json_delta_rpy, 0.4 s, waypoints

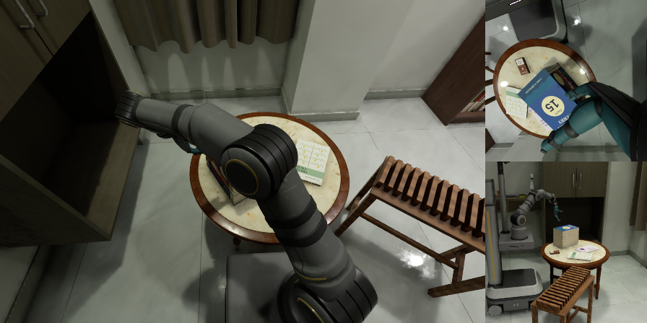R 460 229 750, 47 -83 -31, -17 25 -95, 81, tips 13 -10 103, 20 89 104, 5 89 105. Base. Camera 13 156 1230, 60 -3 -80, -5 -100 0

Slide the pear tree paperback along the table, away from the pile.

{"arm": {"position": {"x": -4.0, "y": -22.1, "z": -1.4}, "rotation": {"roll": 17.1, "pitch": 12.4, "yaw": -13.6}, "thumb": {"thumb_x": 0.0, "thumb_y": -0.6, "thumb_z": 0.1}, "index": {"index_x": -0.1, "index_y": 0.0, "index_z": 0.1}, "middle": {"middle_x": -0.1, "middle_y": 0.4, "middle_z": -0.1}}}
